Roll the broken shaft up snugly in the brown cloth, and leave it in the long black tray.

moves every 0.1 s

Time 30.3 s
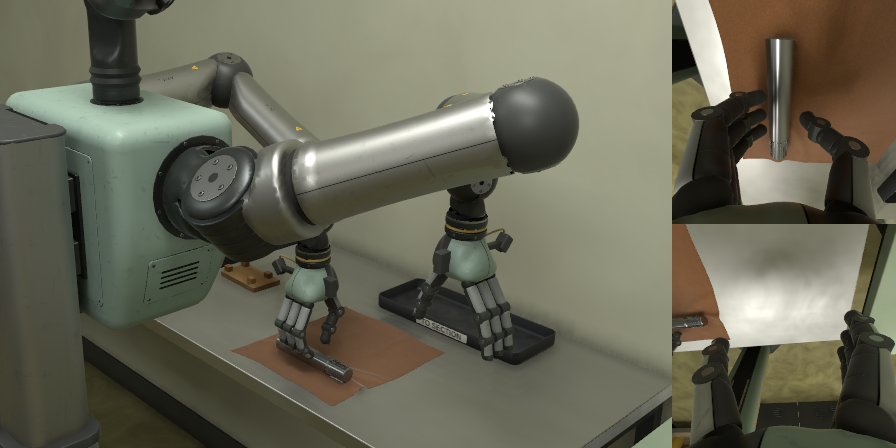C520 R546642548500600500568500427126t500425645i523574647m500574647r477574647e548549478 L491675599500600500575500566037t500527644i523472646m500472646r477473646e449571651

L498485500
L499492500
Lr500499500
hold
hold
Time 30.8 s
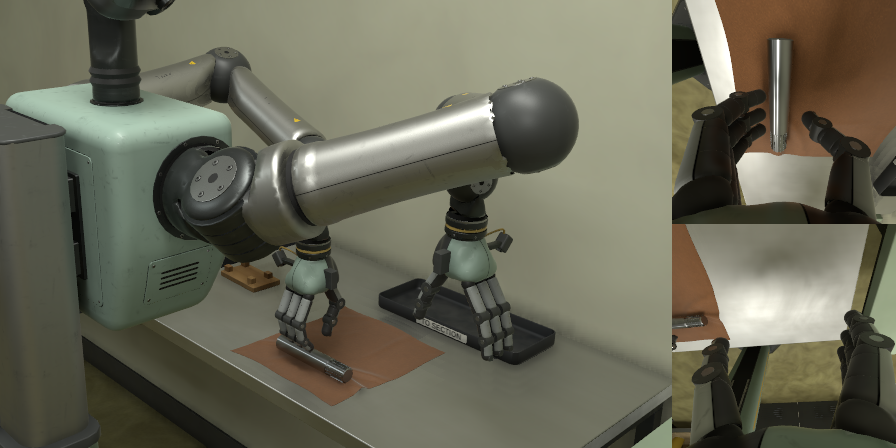C520 R546642548500600500568500427126t500425645i523574647m500574647r477574647e548549478 L491671599500600500575500566041t500530645i523471647m500471647r477471647e448569651

Ri500502499r500502499 L498499500
Ri500510496r500510496
Ri500517491r500517491
Ri500515492r500515492
Ri500516490r500516490
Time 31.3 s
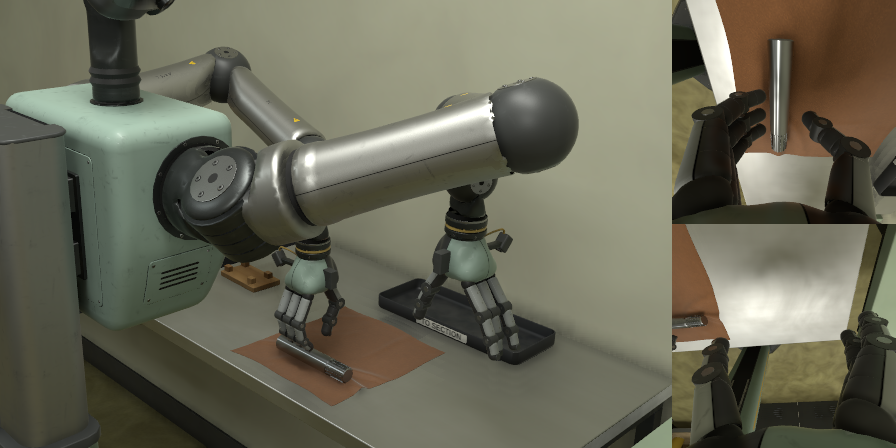C520 R546642548500600500568500427126t500425645i523588640m500574647r477588640e548549478 L491671599500600500575500566042t500530645i523471647m500471647r477471647e448569651

Ri500515489r500515489
hold
hold
Ri500504497r500504497
Lt500503501i500496501m500498501r500496501
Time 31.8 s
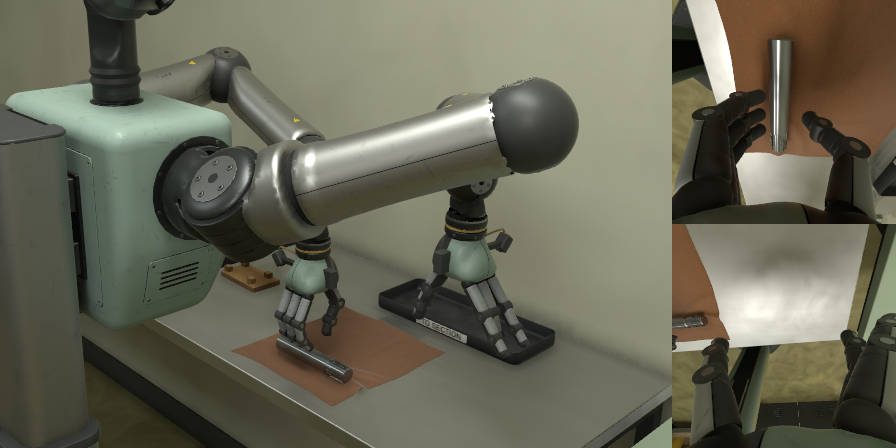C520 R546642548500600500568500427126t500424645i523600632m500574647r477600632e548549478 L491671599500600500575500566042t500530645i523471647m500471647r477471647e448569651

Ri500502498r500502498 Lt500513504i500483502m500487503r500483502
Lt500526504i500457500m500471503r500457500
Lt500536501i500438487m500464500r500438487
Lt500532498i500445481m500468497r500446481
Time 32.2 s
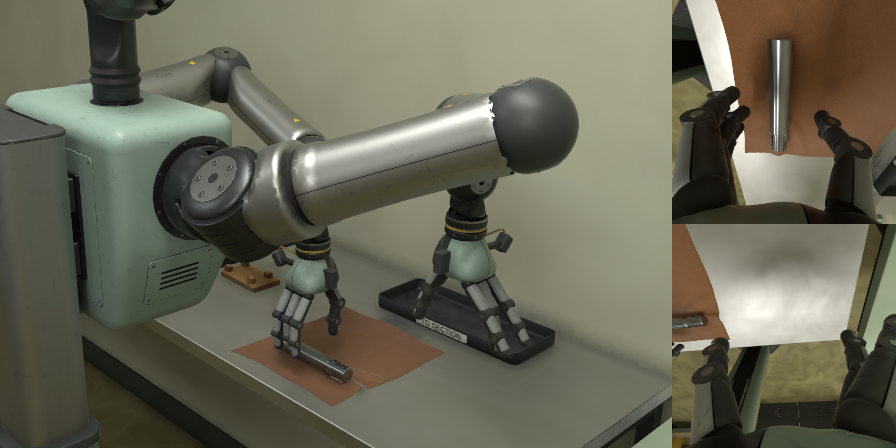C520 R546642548500600500568500427126t500424645i523603629m500574647r477603629e548549478 L491671599500600500575500566088t500552649i523431648m500446650r477431648e448569651

Lt500522496
Lt500513496i500486489
Lt500508497i500496496r500494495
Lt500505498i500496496
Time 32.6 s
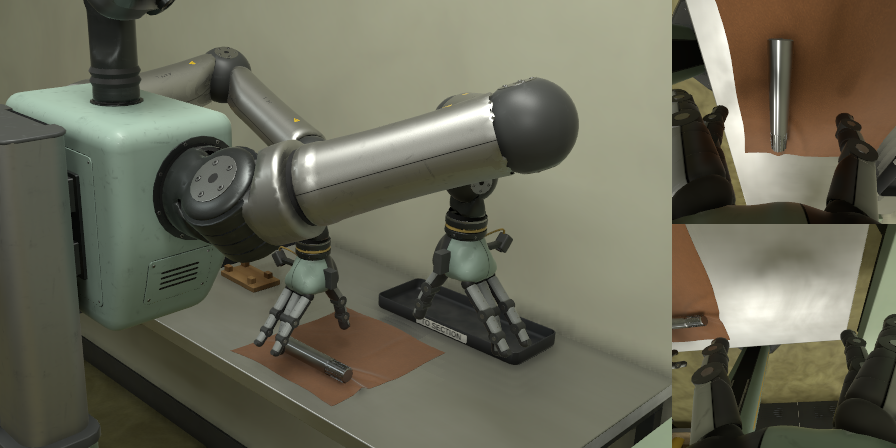C520 R546642548500600500568500427126t500424645i523602629m500574647r477603629e548549478 L491671599500600500575500566126t500573646i523401632m500427647r477400631e448569651

R497500501t500503500m500497500 L498500500500502500500t500494499i500496497m500502499
R494502502t500507500m500493500 L496500501500506500500t500489500m500506500
R491504504t500510500m500491500 L494500502500509500500t500488500m500509500
R490504505501499499500t500511500m500490500 L492500503501511499500t500490500m500510500
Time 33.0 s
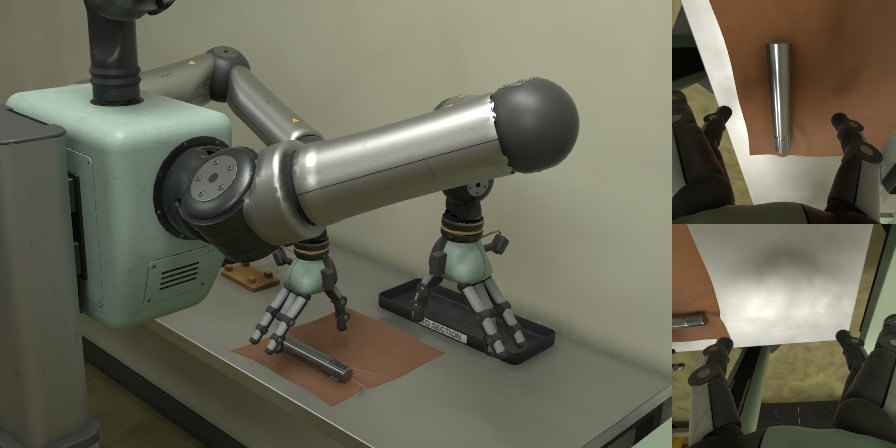C520 R544643549500600500568500427118t500431645i523602629m500567647r477603629e549549479 L490671600500600500580500560114t500565645i523398630m500433647r477398630e448568651

R488506506t500509500m500490500 L491500504501514499500t500493499m500510499
R483509507t500508499m500489499 L490499504502516500500t500494499m500510499
R479511509500499499500t500506499m500489499 L490499504502517500500t500495500m500510500
R478512510501499499500t500506500m500489500 L490500503501518500500t500495500m500510500
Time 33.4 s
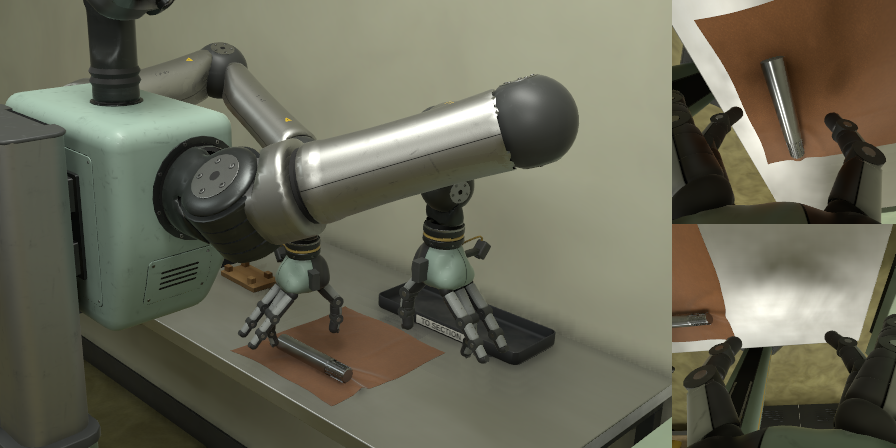C520 R538647553501600501569500428095t500441645i523602629m500553646r477602629e550549484 L486671601501600502592498540094t500557645i523397629m500446647r477398630e446567652

R478513511501499499500t500506500m500490500 L489501504501517500500t500493500m500511500
R478513511501499499500t500508500m500489500 L489500504502517500500t500492500m500512500
R477513510501499499500t500509500m500489500e503499525 L490500504502518500500t500492500m500512500e497493501
R478512510502499499500t500509500m500488500e503503523 L490500503501517500500t500492500m500512500
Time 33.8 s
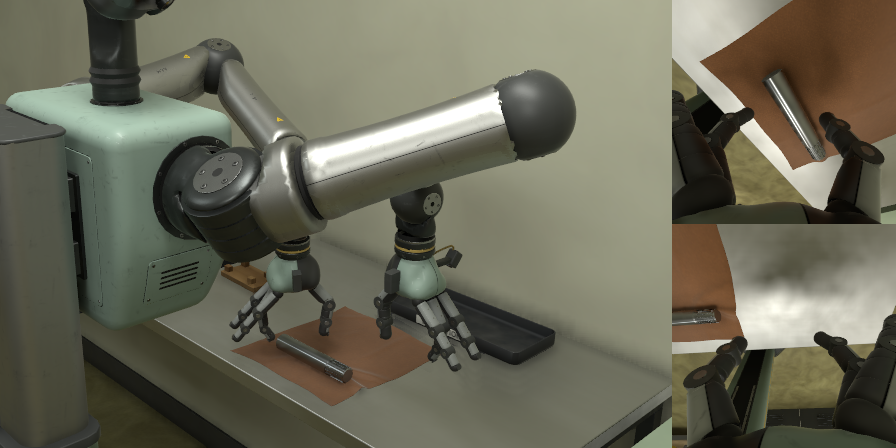C520 R529653557503600502570500429075t500448645i523602629m500541646r477602629e552549494 L482672603502600504599498514073t500550645i523397629m500459647r477398630e445565653

R478513510501498499500t500509500m500488500e505511525 L489500504501517500500t500492500m500512500
R478513511501499499500t500509500m500488500e505514526 L490500504502517500500t500492500m500512500
R478513511501499499500t500509500m500490500 L490500504502517500500t500492500m500506500
R477513511501499499500t500509500m500495500 L489500503501517500500t500491500m500505500
